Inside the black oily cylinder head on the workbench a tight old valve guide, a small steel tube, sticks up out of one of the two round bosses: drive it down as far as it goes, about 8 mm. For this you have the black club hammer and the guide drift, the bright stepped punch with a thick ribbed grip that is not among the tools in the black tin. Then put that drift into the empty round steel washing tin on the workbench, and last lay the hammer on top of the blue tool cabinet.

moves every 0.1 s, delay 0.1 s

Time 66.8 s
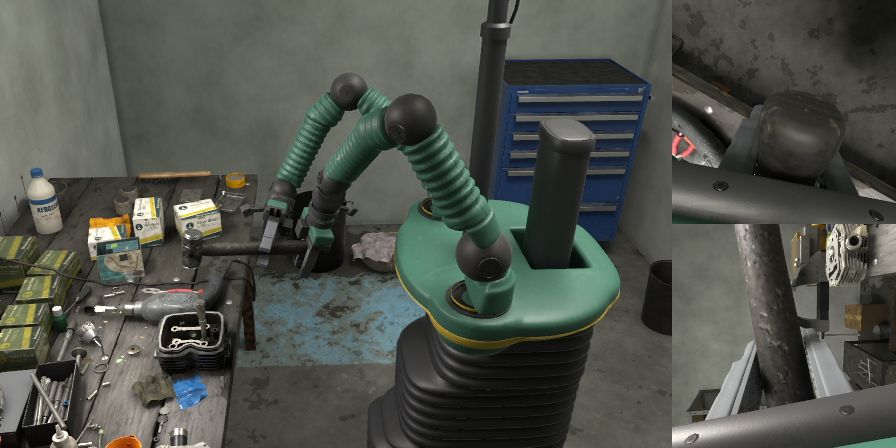C528 R463684564491510401473595512035e513614642 L482708584470595511528520406032e538593528

R488604498509500468500 L490575496e460531532
R488550502504500485500 L491538500e484513516
R497437502494500519500 L503468502e520485488
R510406501493501527500 L517438502e532476479
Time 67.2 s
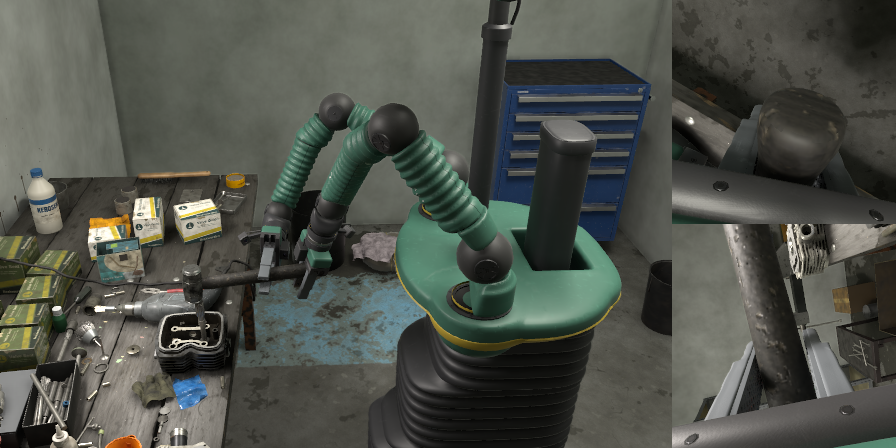C528 R457701565492514401487598515037e507623642 L477718584471595511529519406032e534596531

R515427495495499519500 L521465499e517489492
R502529496504500490500 L506528497e482512514
R488602498510500468500 L491574496e460531531
R488551501505500485500 L491538499e484514516
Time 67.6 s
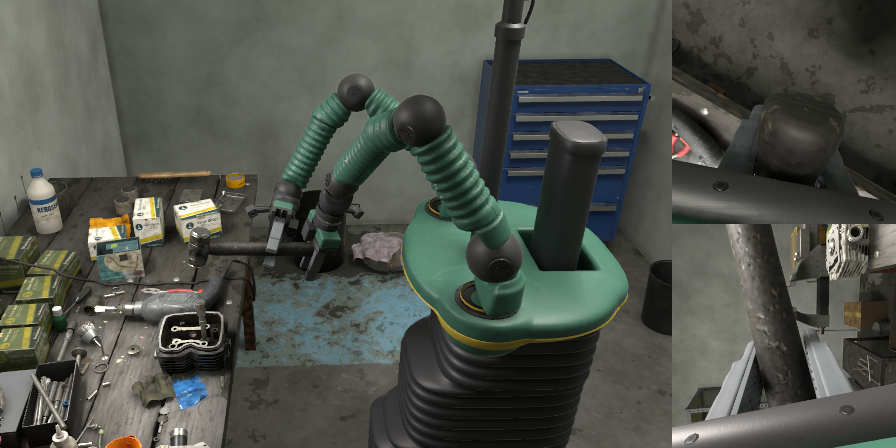C528 R461706563494518402494598519035e504627641 L481722583470595511530520407032e530599533

R497438501494500518500 L503469502e520485489
R509403501493501527500 L517438501e531476479
R514426495494499521500 L521465499
R502530497503500491500 L506529497
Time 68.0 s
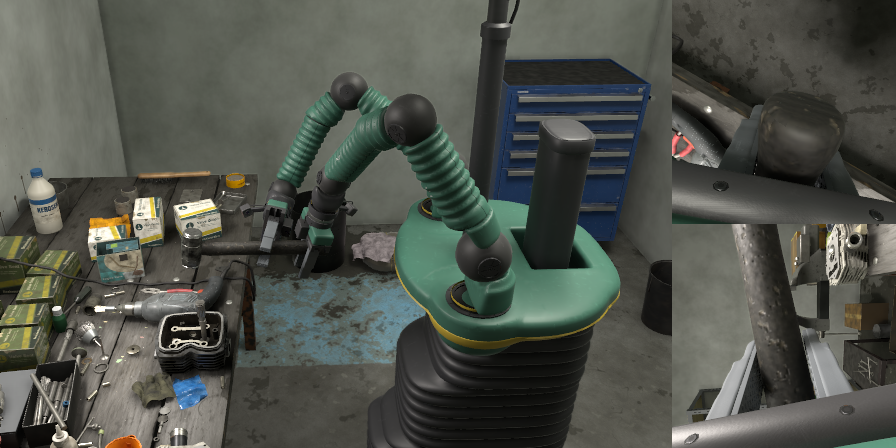C528 R463684564491510401472595512035e513614643 L482708584470595511529519406032e538593528

R488604499509500468500 L490575497
R487550501504500485500e480531495 L491538500
R496438501494500518500e521467502 L503469502
R510404500493502527500e534447503 L518438501
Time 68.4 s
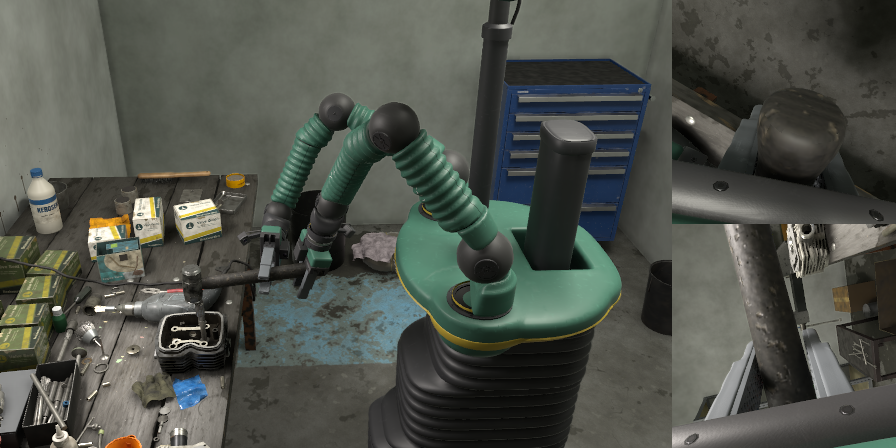C528 R457701565492515401488598516036e507623642 L477718584471595511529519406032e534596531

R515427495494499521500 L521465498
R502529496503499492500 L506528497
R487603499509500468500 L490575497e458531531
R487551502504500485500 L491538500e482514514
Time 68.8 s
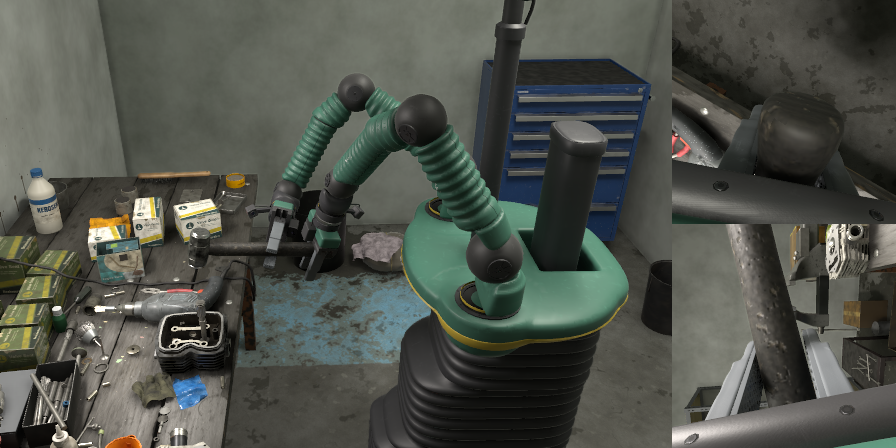C528 R461706563494518402494598518035e504628641 L481722582470595511530520407032e530599533

R497439502494500518500 L503469502e520485488
R509404501494502527500 L518438501e532476479
R515426495494499521500 L521465499
R502529496503499492500 L506528497
